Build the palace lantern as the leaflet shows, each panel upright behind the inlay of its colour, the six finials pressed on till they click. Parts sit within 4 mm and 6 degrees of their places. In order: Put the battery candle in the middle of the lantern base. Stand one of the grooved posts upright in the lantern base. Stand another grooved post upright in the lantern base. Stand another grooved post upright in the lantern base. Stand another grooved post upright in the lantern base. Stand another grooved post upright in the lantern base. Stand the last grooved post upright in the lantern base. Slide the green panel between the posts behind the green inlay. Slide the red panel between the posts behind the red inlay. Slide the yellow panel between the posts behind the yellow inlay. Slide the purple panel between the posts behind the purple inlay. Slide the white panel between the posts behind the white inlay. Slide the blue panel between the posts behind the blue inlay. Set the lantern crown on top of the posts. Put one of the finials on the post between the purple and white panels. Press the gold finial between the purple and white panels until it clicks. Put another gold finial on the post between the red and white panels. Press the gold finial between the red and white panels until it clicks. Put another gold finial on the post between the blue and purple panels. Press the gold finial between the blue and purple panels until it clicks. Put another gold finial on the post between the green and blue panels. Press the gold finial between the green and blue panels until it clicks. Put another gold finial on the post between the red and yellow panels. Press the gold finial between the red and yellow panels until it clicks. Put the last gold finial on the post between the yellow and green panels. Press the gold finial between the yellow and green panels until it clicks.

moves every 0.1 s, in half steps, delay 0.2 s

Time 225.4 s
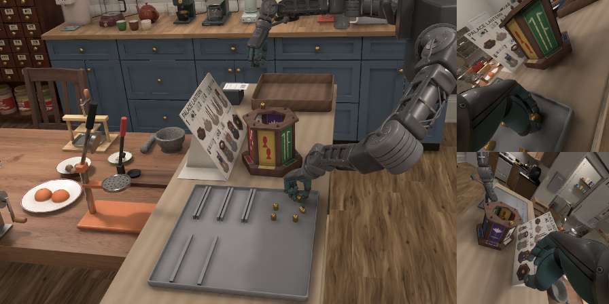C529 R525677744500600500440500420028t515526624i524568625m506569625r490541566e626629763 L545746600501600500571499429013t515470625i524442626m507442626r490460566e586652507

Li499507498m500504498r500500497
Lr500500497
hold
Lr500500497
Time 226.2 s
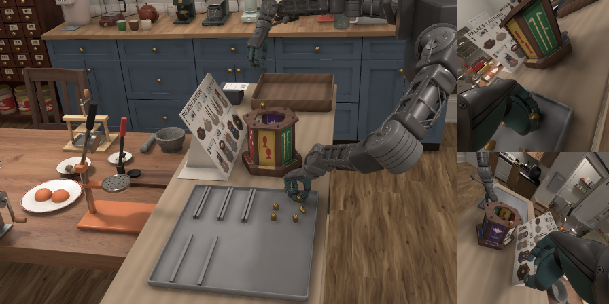C529 R525677744500600500440500420028t515526624i524568625m506569625r490541566e626629763 L545746600501600500571499429010t514468624i524444626m506442625r490460559e586652507

L488410521495500497500r500499498
L482402534494500495500t502488497r500499499e466456511
L478400547494500495500t502487496i498508497r500498499e456458524
L474402556492500494500e450466536
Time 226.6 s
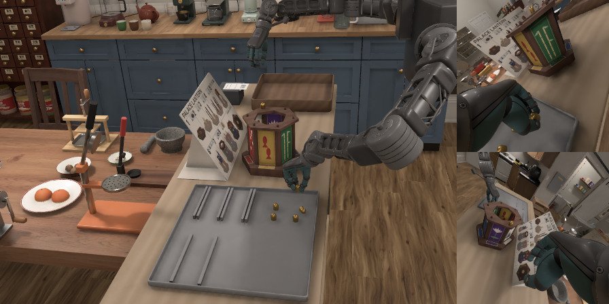C529 R525677744500600500440500420028t515526624i524568625m506569625r490541566e626629763 L544734602502600498571497429010t514468624i524444626m506443625r490458557e585647506

L471412566492500494500t502486496e446474550
L466418573494500495500e443474562
L463426580e444474569
L460434585496500498500t503487496
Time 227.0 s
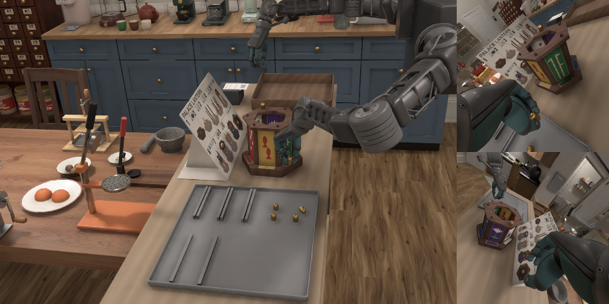C529 R525677744500600500440500420028t515526624i524568625m506569625r490541566e626629763 L538713614506600493570491430009t514467624i524444625m506443625r490457556e574640514

L459442593496500498500
L456448599
L454456600
L454464598502500501500
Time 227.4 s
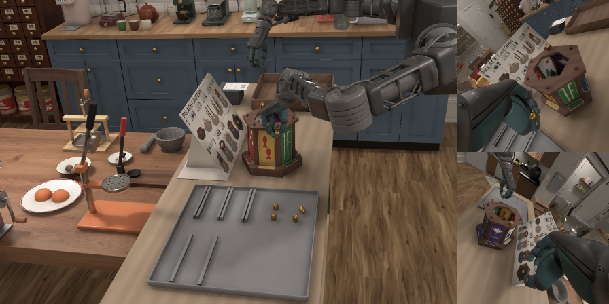C529 R525677744500600500440500420028t515526624i524568625m506569625r490541566e626629763 L530698632508599489570487430009t515467624i524444625m506443625r490457556e562635531

L454470598504500502500e479488596
L453478595505500504500e486490597
L453488591507500508500e494500590
L456500585511500510500e500510580
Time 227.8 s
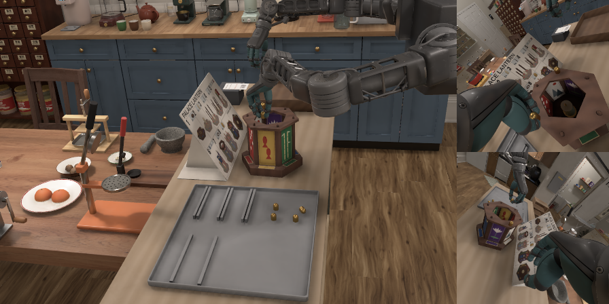C529 R525677744500600500440500420028t515526624i524568625m506569625r490541566e626629763 L521691651508599490570487430009t515467624i524444625m506443625r490457556e556633553

L462516566513500510500e504514557
L473528545512500508500
L484528519506500505500
L495520506
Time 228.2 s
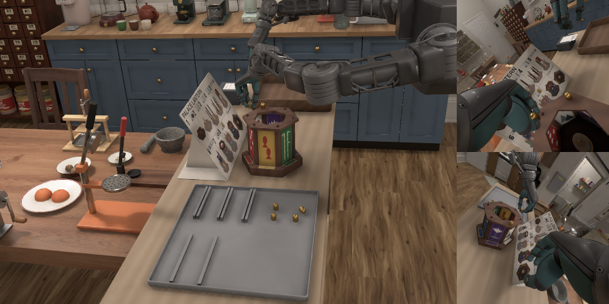C529 R525677744500600500440500420028t515526624i524568625m506569625r490541566e626629763 L511689671504600495570494429009t515467624i524444625m506443625r490457556e555633570

L497510501
L498506499502500501500
hold
hold
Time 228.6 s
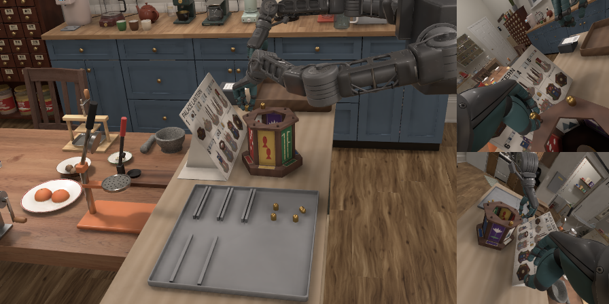C529 R525677744500600500440500420028t515526624i524568625m506569625r490541566e626629763 L508694675501600499570499429009t515467624i524444625m506443625r490457556e556636573

hold
L500508500
L500518500
L502520501
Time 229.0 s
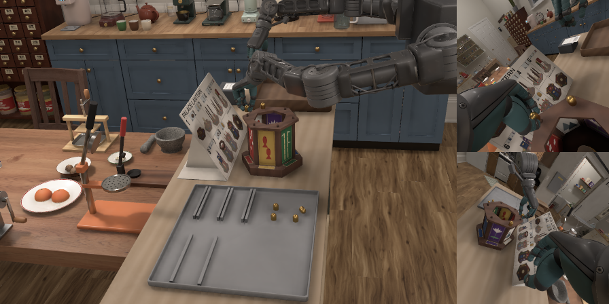C529 R525677744500600500440500420028t515526624i524568625m506569625r490541566e626629763 L508694675500600500570500429009t515467624i524444625m506443625r490457556e556636572

L500516500
L500512500
L500508500
hold
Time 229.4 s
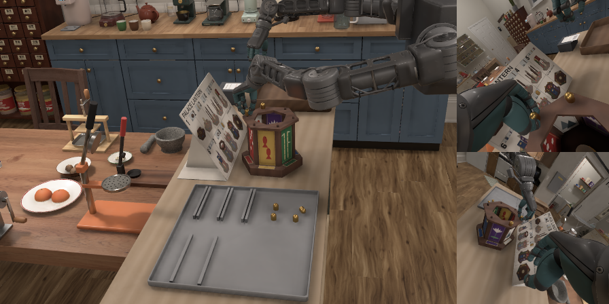C529 R525677744500600500440500420028t515526624i524568625m506569625r490541566e626629763 L508698675501600500570499429009t515467624i524444625m506443625r490457556e557638573

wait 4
Lt501493498i499505498m500502499
Lt500499500i500501500m500501500
Lt500502500i500498500m500498500
Lt500504500i500496500m500496500
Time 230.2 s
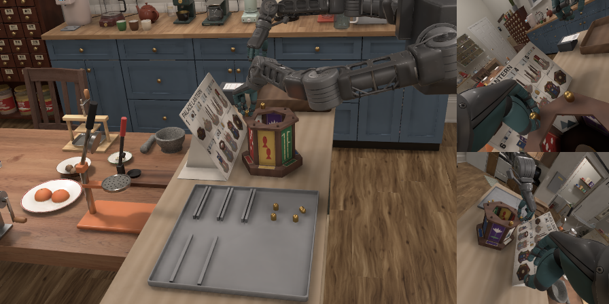C529 R525677744500600500440500420028t515526624i524568625m506569625r490541566e626629763 L508699675500600500570500429009t515467624i524444625m506443625r490457556e557639573

L500502500t500504500i500495500m500495500
hold
Lt501500500i500495500m500497500r500502504
Lm500498500r500501505
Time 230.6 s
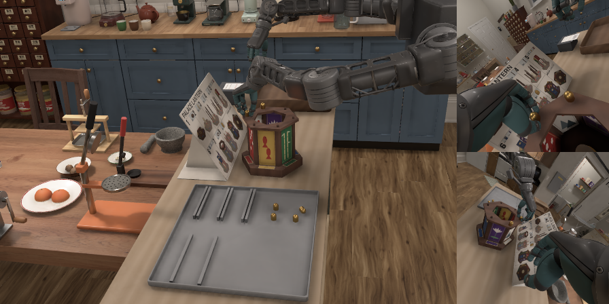C529 R525677744500600500440500420028t515526624i524568625m506569625r490541566e626629763 L508699675500600500570500429016t514471624i524440626m506440625r490457556e557639573

L500490500i500498500r500501505
L500476500r500501505
L500470500r500501505
L500476500r500501504
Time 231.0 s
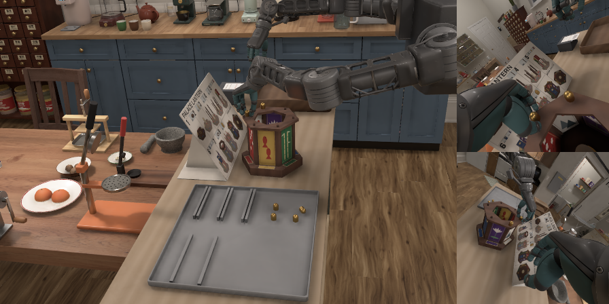C529 R525677744500600500440500420028t515526624i524568625m506569625r490541566e626629763 L508698675500600500570499429021t515472624i524435626m506436625r490458560e557638573

L500486500t500495500i500506500m500505500
hold
Lt500495500i499507500m500505500
Lt500495500i499507500m500505500
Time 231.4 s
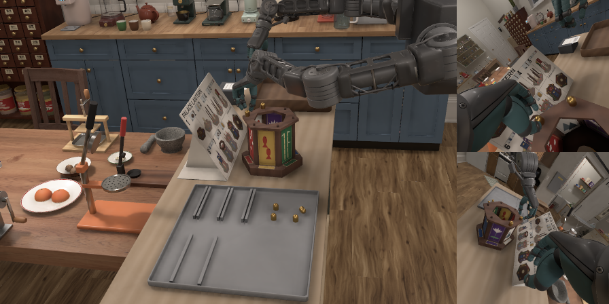C529 R525677744500600500440500420028t515526624i524568625m506569625r490541566e626629763 L508693675500600500570500429019t515471624i524436626m506436625r490459566e556636572

Lt500496500i500507500m500505500
Lt500495500i500507499m500505500
Lt500495500m500505500
Lt500495500m500505500
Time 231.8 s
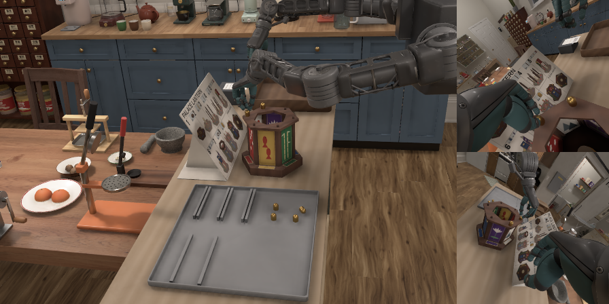C529 R525677744500600500440500420028t515526624i524568625m506569625r490541566e626629763 L508693675500600500570500429005t515464624i524445626m506443625r490459566e556636572

L500504500m500501500
L500514500t500495498i499503499m500502498
L503520499t501490496i499505498m499505497r500500497
L506526496t501487495i498507498m499506498
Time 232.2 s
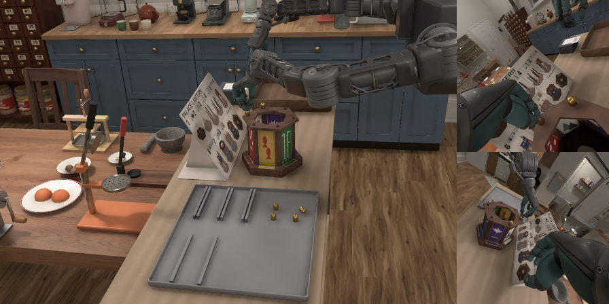C529 R525677744500600500440500420028t515526624i524568625m506569625r490541566e626629763 L508694675500600500570500429000t515460625i524449625m506449626r490459566e556637572

L509530495t501486495m499506498r500500497
L509532495t500491497i498506498m500503499r500500497
Lt500494498i499505498m501500500
L508530493r500499498
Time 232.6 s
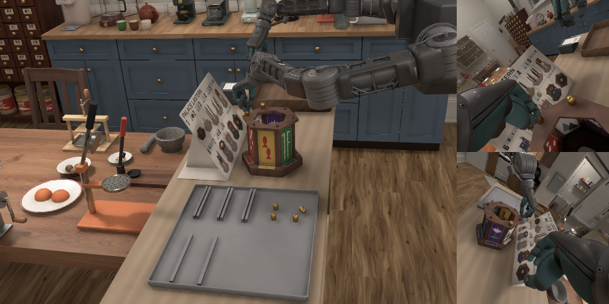C529 R525677744500600500440500420028t515526624i524568625m506569625r490541566e626629763 L508695675500600501570501429000t515458624i524449626m505452623r490459563e557638572

Le500502500
hold
hold
hold
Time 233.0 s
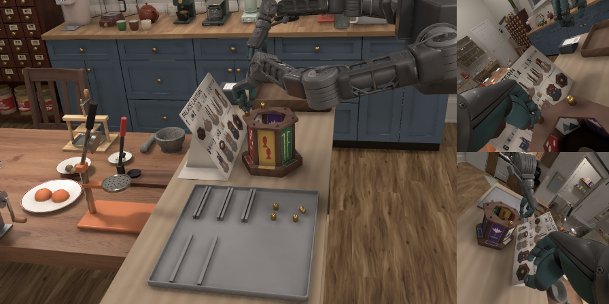C529 R525677744500600500440500420028t515526624i524568625m506569625r490541566e626629763 L508695675499600501570501429000t516458624i524449626m506451623r490458560e556637572

L505506494499502497500
L503484488500504496500t500496499i499504499
L505468469504508495500t500499500i500501500
L508462444506510496500t500507500i501491501m500493500r500501503
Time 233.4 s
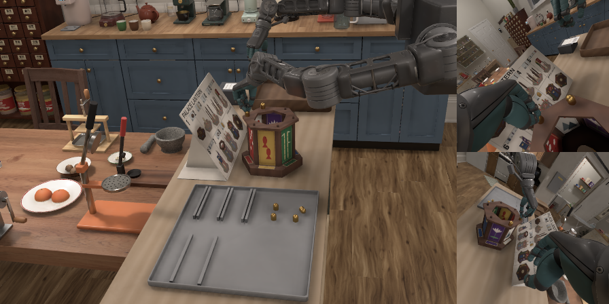C529 R525677744500600500440500420028t515526624i524568625m506569625r490541566e626629763 L508694675501600501570500428000t516458624i524450626m507450624r490458560e556637571

L519486412506510496500t499518501i500485500m501480502r500501504
L528508392506508496500t499516500i501482499m500482501r500501504e514506381
L533526383504504495500i500486499m500488501r500500503e523506379
L533534383502502496500t500504500i499492499m499496500r500500502
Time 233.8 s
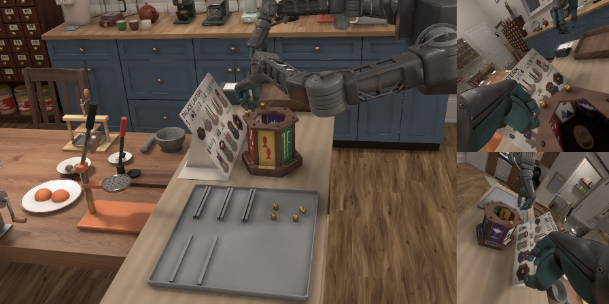C529 R525677744500600500440500420028t515526624i524568625m506569625r490541566e626629763 L512690660503600505565502424015t515469625i524441627m507438625r490459563e556636557

L533544383
L530550384t500501500
L526556387498500499500
L525562390e553502419
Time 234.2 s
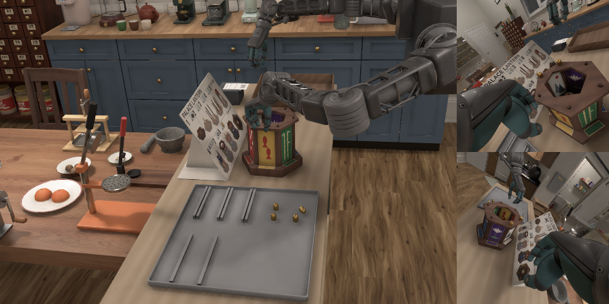C529 R525677744500600500440500420028t515526624i524568625m506569625r490541566e626629763 L519697635505600507564502423031t515476625i524430625m506431625r490459566e563638531

L522570396497498501500
L518574400496496503500
L514582409496494503500
L509590420495494502500
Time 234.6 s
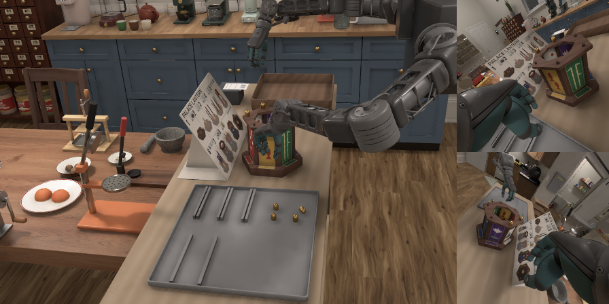C529 R525677744500600500440500420028t515526624i524568625m506569625r490541566e626629763 L524711611504600505565501424031t515476624i524430625m506430625r490459566e575640513

L503594433495494502500
L498592448495492502500
L496570465496494503500
L495546482496496503500
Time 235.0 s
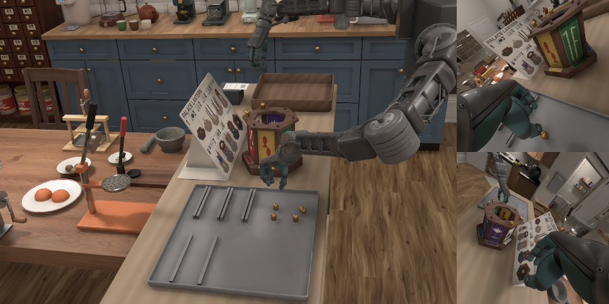C529 R525677744500600500440500420028t515526624i524568625m506569625r490541566e626629763 L525728596502600503567500426031t515476624i524430625m506430625r490459566e583644506

L495522491e498504504
L499508497
hold
hold
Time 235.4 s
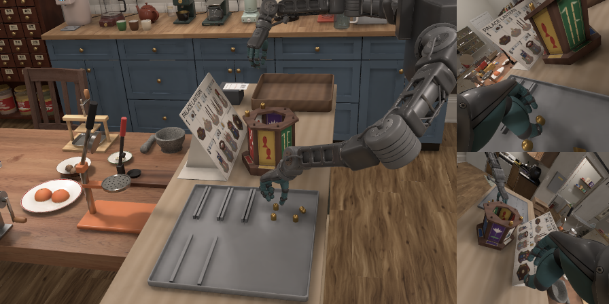C529 R525677744500600500440500420028t515526624i524568625m506569625r490541566e626629763 L524739591501600500570500429031t515476624i524430625m506430625r490459566e585648507

hold
L499512502
L499522502
L499526502
L500524500
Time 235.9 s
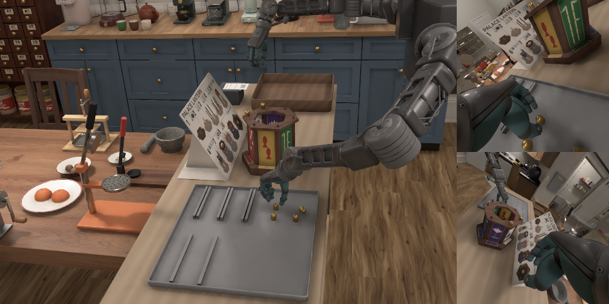C529 R525677744500600500440500420028t515526624i524568625m506569625r490541566e626629763 L524741591501600500570500429031t515476624i524430625m506430625r490459566e584648507

L500518500
L500510500t500495500i500505500m500505500
hold
Lt500495500i500505500m500505500
